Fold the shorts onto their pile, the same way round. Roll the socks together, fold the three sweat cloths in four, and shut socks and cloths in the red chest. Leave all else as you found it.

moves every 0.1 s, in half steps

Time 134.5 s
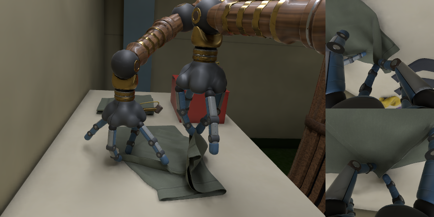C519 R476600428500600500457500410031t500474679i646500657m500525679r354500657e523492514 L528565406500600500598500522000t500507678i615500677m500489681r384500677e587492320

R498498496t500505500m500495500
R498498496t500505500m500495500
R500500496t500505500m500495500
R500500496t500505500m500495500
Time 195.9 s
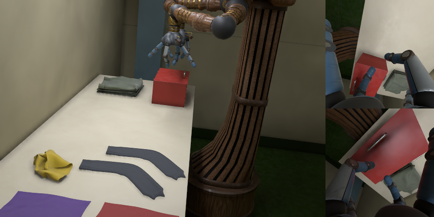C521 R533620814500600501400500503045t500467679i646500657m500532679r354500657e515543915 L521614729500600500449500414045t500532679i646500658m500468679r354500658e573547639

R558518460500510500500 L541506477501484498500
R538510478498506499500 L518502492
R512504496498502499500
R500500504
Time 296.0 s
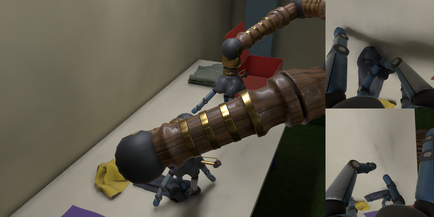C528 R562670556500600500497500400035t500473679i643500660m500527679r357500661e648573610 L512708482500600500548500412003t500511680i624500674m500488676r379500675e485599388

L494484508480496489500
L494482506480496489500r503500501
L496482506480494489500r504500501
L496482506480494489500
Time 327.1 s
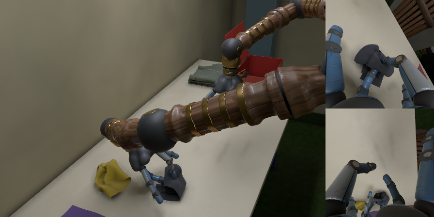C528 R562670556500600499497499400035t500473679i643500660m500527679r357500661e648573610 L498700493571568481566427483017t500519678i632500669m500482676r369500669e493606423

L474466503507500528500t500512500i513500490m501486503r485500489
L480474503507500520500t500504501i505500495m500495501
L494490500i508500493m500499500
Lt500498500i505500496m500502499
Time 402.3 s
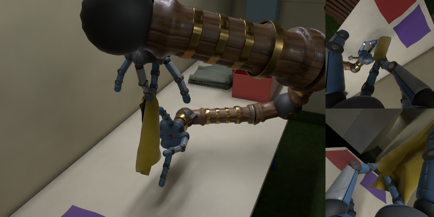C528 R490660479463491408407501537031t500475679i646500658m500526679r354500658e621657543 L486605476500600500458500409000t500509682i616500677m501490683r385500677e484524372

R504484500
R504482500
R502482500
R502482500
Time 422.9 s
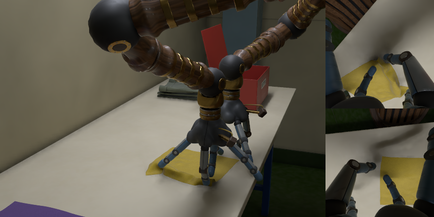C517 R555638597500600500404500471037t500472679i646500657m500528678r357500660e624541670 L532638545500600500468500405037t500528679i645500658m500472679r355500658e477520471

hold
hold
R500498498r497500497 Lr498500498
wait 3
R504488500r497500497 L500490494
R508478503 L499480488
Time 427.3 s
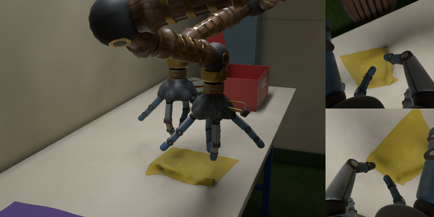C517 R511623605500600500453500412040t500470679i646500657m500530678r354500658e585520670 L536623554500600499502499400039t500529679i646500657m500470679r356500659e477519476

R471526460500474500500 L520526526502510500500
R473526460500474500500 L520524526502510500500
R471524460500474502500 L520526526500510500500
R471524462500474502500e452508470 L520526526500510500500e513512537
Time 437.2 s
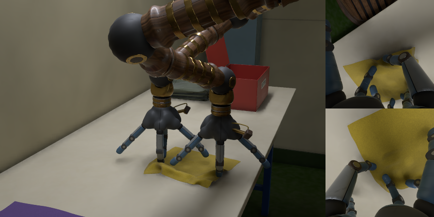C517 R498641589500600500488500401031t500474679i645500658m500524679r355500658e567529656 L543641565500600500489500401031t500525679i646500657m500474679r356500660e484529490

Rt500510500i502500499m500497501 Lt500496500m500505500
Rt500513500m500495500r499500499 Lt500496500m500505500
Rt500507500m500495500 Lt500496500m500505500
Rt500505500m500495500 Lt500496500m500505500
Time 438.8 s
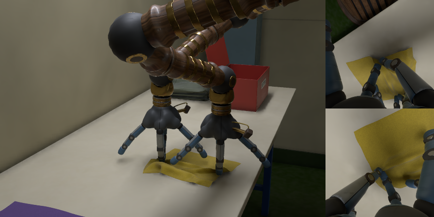C517 R498641589500600500488500401000t500497681i638500664m501508678r362500664e567529656 L543641566500600501489501401000t500512681i645500658m500493682r357500660e484529490

Ri492500506r508500506 Lt500472482i492500506m500538474r507500505
Ri492500505r508500505 Li492500506m500538475r508500506
Ri492500505r508500505 Li492500506r506500504
Ri492500505r508500505 Li492500505r502500502
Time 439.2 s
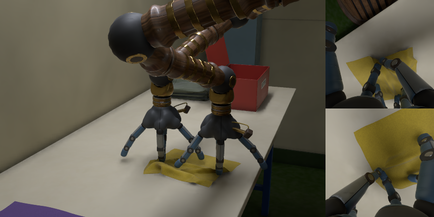C517 R498641589500600500488500401000t500496681i628500670m501509679r372500670e567529656 L543641566500600501489501401000t500512681i636500665m500494682r371500671e484529490

Ri492500505r508500505 Li492500505
Ri492500504r509500505 Li492500505r498500499
Ri491500504r509500504
Ri493500503 Li495500504
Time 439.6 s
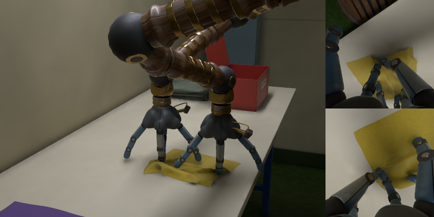C517 R498641589500600500488500401000t500496681i618500675m501509679r382500676e567529655 L543641566500600501489501401000t500512681i627500670m500494682r370500671e484529490

Rr504500502 Li494500503r501500501
Li494500504
Li493500504
Li495500503
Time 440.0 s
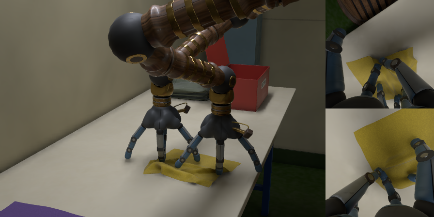C517 R498641589500600500488500401000t500496681i616500676m501509679r384500677e567529656 L543641566500600501489501401000t500512681i621500675m500494682r371500671e484529490

Li494500503
hold
hold
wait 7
R500494498
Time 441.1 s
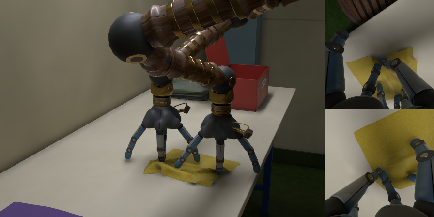C517 R498641589500600500488500401000t500496681i616500676m501509679r385500677e567529656 L543641566500600501489501401000t500512681i616500677m500494682r371500671e484529490

R500488498
R500490498
hold
R502498498
hold
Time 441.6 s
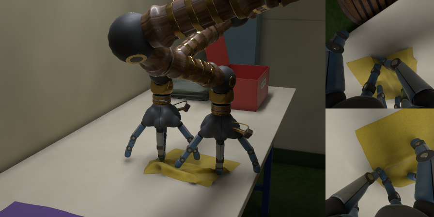C517 R498639589500600500488500401000t500496681i616500676m501508679r385500677e567528656 L543641566500600501489501401000t500512681i616500677m500494682r371500671e484529490

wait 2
R502496498t500520488i503500499m499476482r496500498
R502494498t500499496i516500492m499497493r484500491
Rt500476498i521500488m499519501r478500487
R500498496t500470498i522500486m499525501r475500483
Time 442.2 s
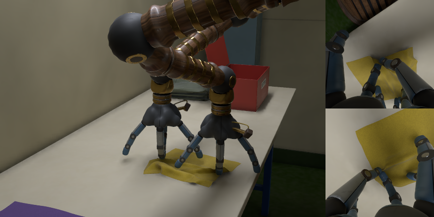C517 R498639589500600500488500401000t500492679i628500671m500510675r372500671e567528656 L543641566500600501489501401000t500512681i616500677m500494682r371500671e484529490

R500502496t500474500i516500489m500525504r482500487
R500506498t500487500i511500491r490500492
R502508498
R502510498m500502500r499500499
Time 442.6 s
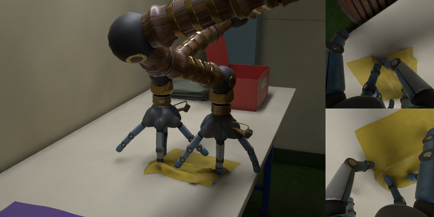C517 R498640589500600500488500401049t500465679i643500661m500534679r355500658e567528656 L543641566500600501489501401000t500512681i616500677m500494682r371500671e484529490

R500510498i503500497
R500506498i503500497
R500504498i503500497
hold
Ri503500497
Ri503500497
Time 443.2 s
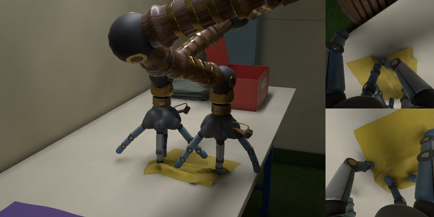C517 R498641589500600500488500401048t500466679i639500663m500534679r355500658e567529655 L543641566500600501489501401000t500512681i616500677m500494682r371500671e484529490

Rt500502500i506500494m499498500
Rt500505500m500496500
hold
Rt500504500m500496500
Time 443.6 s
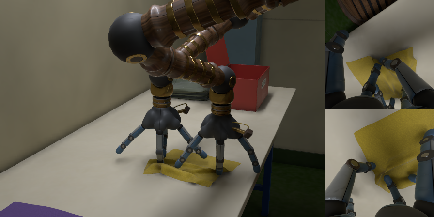C517 R498642589500600500488500401040t500471678i640500663m500530678r355500658e567529655 L543641566500600501489501401000t500512681i616500677m500494682r371500671e484529490

Rt500504501m500496501
Rm500496501
Rt500503501m500496501
Rt500504500m500495500
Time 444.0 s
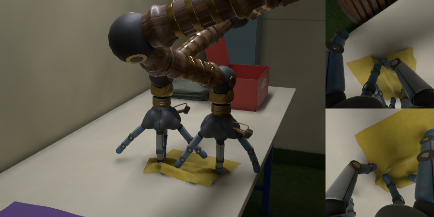C517 R498641589500600500488500401030t500476679i640500663m500525679r355500658e567529655 L543641566500600501489501401000t500512681i616500677m500494682r371500671e484529490

Rt500505500m500495500
Rt500504500m500495500
Rt500504500m500496500
Rt500504501m500496501
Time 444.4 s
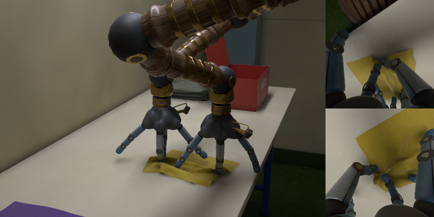C517 R498642589500600500488500401017t500482678i640500663m500519678r355500658e567529655 L543641566500600501489501401000t500512681i616500677m500494682r371500671e484529490

Rm500496501
Rt500503501m500496501
Rt500504500m500495500
Rt500504500m500495500
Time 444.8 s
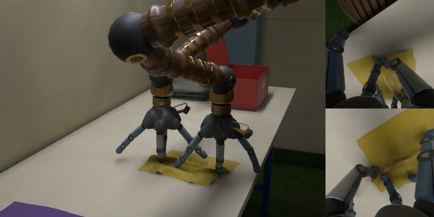C517 R498641589500600500488500401005t500488678i640500663m500513678r355500658e567529655 L543641566500600501489501401000t500512681i616500677m500494682r371500671e484529490

Rt500504500m500495500
Rt500504501m500496501
Rt500504501m500496501
Rt500501499m500498499
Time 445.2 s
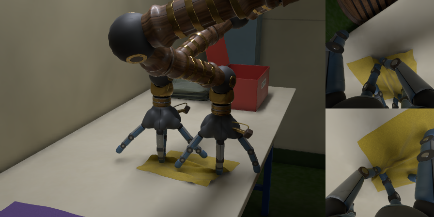C517 R498641589500600500488500401000t500490680i640500663m500510680r355500658e567529655 L543641566500600501489501401000t500512681i616500677m500494682r371500671e484529490

Rt500510494i504500497m500485491r503500503
Rt500519488i501500500m500473482r507500506
Rt500524485i496500503m500467476r508500506
Ri491500507r508500506
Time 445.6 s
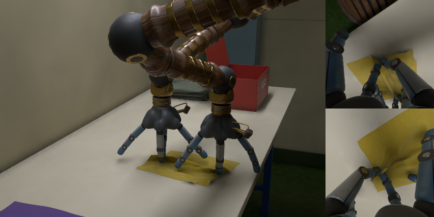C517 R498641589500600500488500401000t500491679i638500665m500509679r362500664e567529655 L543641566500600501489501401000t500512681i616500677m500494682r371500671e484529490

Ri491500506r508500506
Ri495500503r508500505
Ri498500501r508500505
Rr508500505
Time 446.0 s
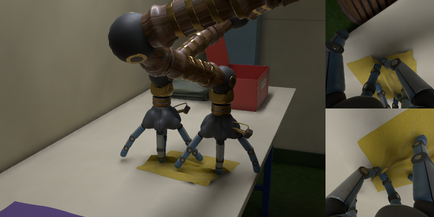C517 R498641589500600500488500401000t500491679i625500673m500509679r371500670e567529655 L543641566500600501489501401000t500512681i616500677m500494682r371500671e484529490

Rr508500505
Ri504500497r508500505
Rr509500504
Rr507500503
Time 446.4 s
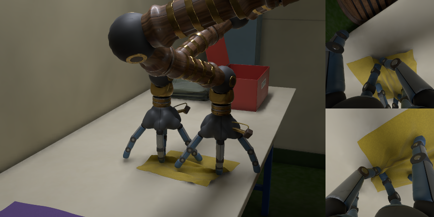C517 R498641589500600500488500401000t500491679i623500675m500509679r381500675e567529655 L543641566500600501489501401000t500512681i616500677m500494682r371500671e484529490

Rr506500503
hold
hold
Rr501500500
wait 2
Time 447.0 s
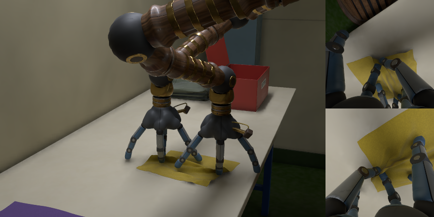C517 R498641589500600500488500401000t500491679i623500675m500509679r385500677e567529655 L543641566500600501489501401000t500512681i616500677m500494682r371500671e484529490

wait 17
R502504498 L500504498
R502498498e496494500 L500498498
R502490498 L500490496
R500484498 L500484496
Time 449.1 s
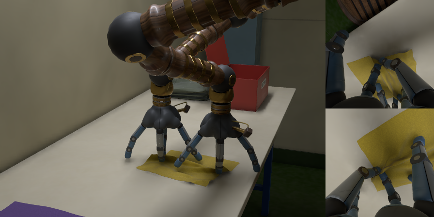C517 R498640589500600500488500401000t500491679i623500675m500509679r385500677e566528656 L542639565500600500489500401000t500512681i616500677m500494682r371500671e484529490

R502480498 L502484498
R502480498 L504484498
R502480498 L504482498
R504476502 L504476502
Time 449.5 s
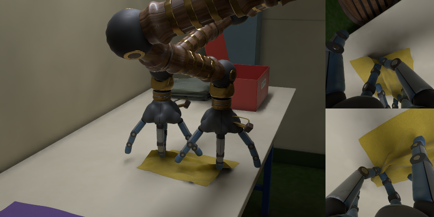C517 R498636589500600500488500401000t500491679i623500675m500509679r385500677e567526657 L543636566500600500489500401000t500512681i616500677m500494682r371500671e483527490

R506468506 L504470506
R505464508 L505466508
R506466506 L508466507e497480512
R508466507 L508466507e497476514
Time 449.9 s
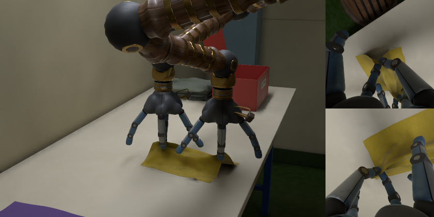C517 R499628591500600500488500401000t500491679i623500675m500509679r385500677e569522660 L544628568500600500489500401000t500512681i616500677m500494682r371500671e482523492

R507466509 L505466508
R505466508 L505466508
R507466509e503476510 L507466509
R511468517 L513468517
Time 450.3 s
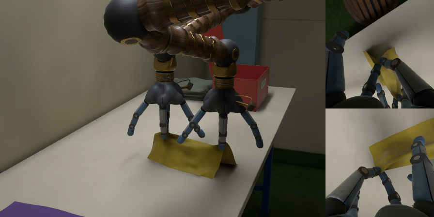C517 R501621594499600500488500401000t500491680i623500675m500509679r385500677e571517663 L545621570500600500489500401000t500512681i616500677m500494682r371500671e482519494

R516472525 L516474525
R518474529 L518474529
R520474530 L520474530
R520476528 L520474530
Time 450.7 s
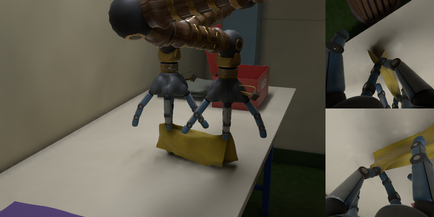C517 R505616601499600500488500401000t500491680i623500675m500509679r385500677e577512667 L549615577500600500489500401000t500512681i616500677m500494682r371500671e484518500

R518476529 L518476527e511488533
R516474529 L518474527e511484533
R518474529 L518474529
R520474528 L518476529
